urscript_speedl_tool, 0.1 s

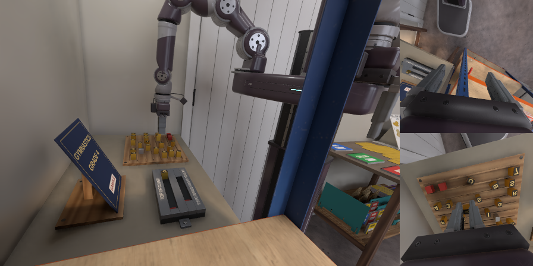R -139 239 738, 1 100 0, 31 -1 -95, 17. L 261 55 323, 0 100 0, 60 0 -80, 94. Base. Camera 1166, 3 30 95, 99 -11 0

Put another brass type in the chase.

speedl(in_tool([0.013, 0.218, 0.001, 0.05, 0.02, 1.08]), a=5) # right
rq_move(228) # right
speedl(in_tool([-0.004, -0.001, 0.001, 0.00, 0.00, 0.00]), a=5) # left
rq_move(0) # left
set_base([0.000, 0.000, 0.00])
